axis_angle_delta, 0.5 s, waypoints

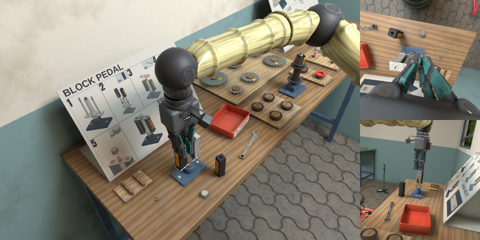R 725 -145 148, 0 0 -100, 53 85 0, 9. Camera 525 294 667, 31 -68 -66, -93 -37 -6

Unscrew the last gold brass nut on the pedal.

position: -0.1 0.1 0.3; rotation: 0.04 -0.01 -1.00 2.0; gripper: 2.0
